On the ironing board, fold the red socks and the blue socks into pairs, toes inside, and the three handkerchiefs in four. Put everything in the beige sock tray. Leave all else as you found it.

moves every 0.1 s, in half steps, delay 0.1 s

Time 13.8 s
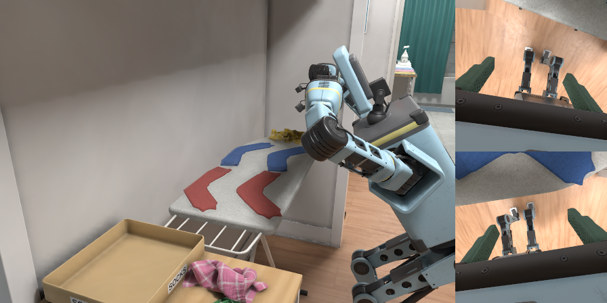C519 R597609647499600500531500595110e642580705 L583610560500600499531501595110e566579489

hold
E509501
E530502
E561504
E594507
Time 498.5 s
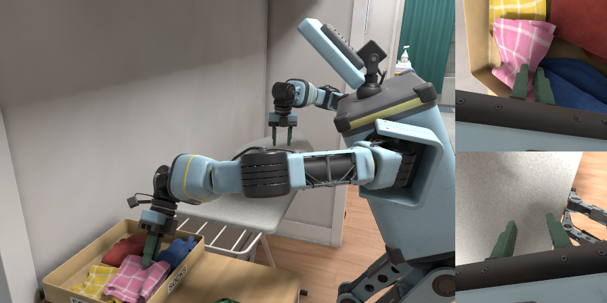C519 R554622607500600500600500495047e611584657 L450648444477582447532558575011e519578426

hold
hold
hold
L500498500504500499508
L499498498509500495510
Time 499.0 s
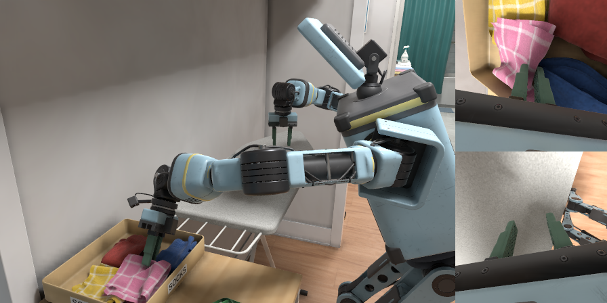C519 R554622607500600500600500495047e612584657 L450648444477582447532558575011e519577427

L499496498511500494507
L499496498511500496509
L499496498510500497500
L500498500511500494508
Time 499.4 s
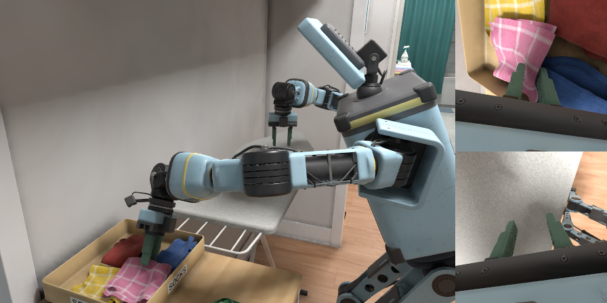C519 R554622607500600500600500495047e612584657 L450647444480586453534551579021e520577424

L502498508517500493500
L506500511522500491507
L506502513524500490500
L507502515524500490500
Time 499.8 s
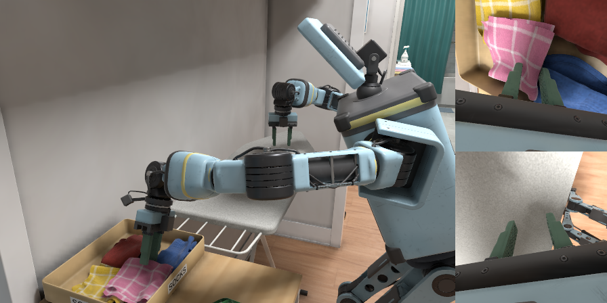C519 R554622607500600500600500495047e612584657 L451647445485592464536539585028e521578422

L507500515526500490500
L507500517525500488500
L509500520522500489500
L510500524520500491500
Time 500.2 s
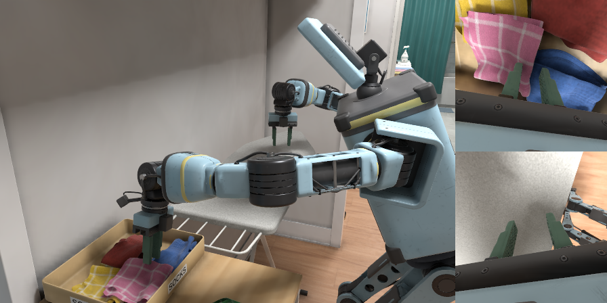C519 R554622607500600500600500495047e612584657 L452647448493598483538519591028e522579420

L510500526522500491500
L509500522520500491500
L505486509511500496500
L500468494504500499503e505482494
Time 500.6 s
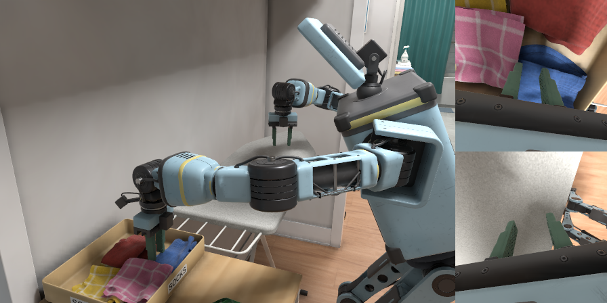C519 R554622607500600500600500495047e612584657 L455647454500600498539502592028e522581419

R500500500 L495448483e505472496
L493436479500500500505
L495430477
L495432477
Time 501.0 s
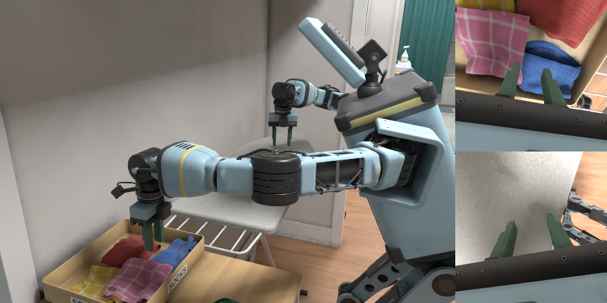C519 R554622607500600500600500495047e612584657 L454636451500600500539500592034e523576418

L494444481
L496460487
L498480492
L499494498
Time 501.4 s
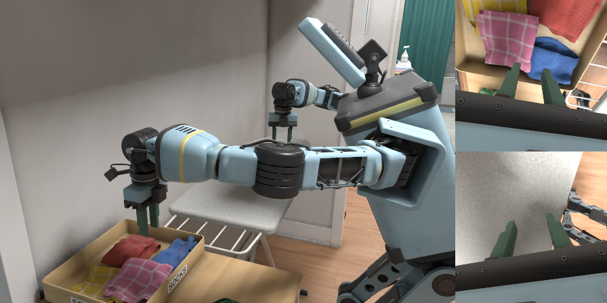C519 R554622607500600500600500495047e612584657 L453624447500600500539500592034e524572417

hold
hold
L508500493
L520500483500500500503
L526500477
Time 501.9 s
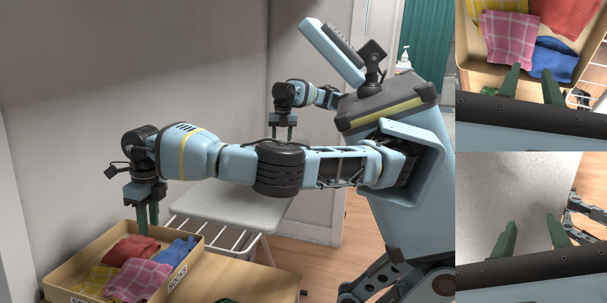C519 R554622607500600500600500495047e612584657 L453623446500600500539500592034e524572417

L531500473
L538500469e530498455
L545500463500500500504e538500448
L553502456e546506441
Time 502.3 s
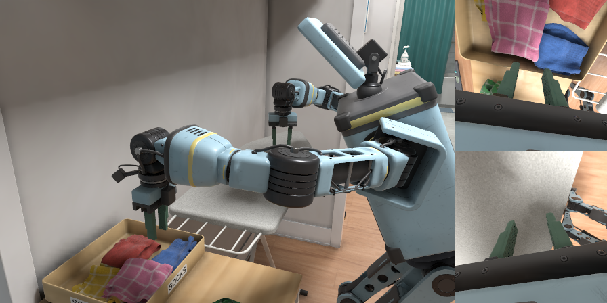C519 R554622607500600500600500495047e612584657 L460623440500600500539500592037e530572408

L562502451e555512441
L571500446e561514441
L576500442499500498504e570520438
L582500442500498500500e575524440
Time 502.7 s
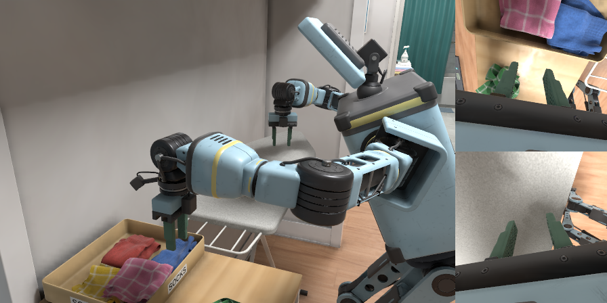C519 R554622607500600500600500495047e612584657 L474623429500600500539500592041e542574394

L585502444
L584508446499496498500
L582514447499494498500
L575516453500494500500
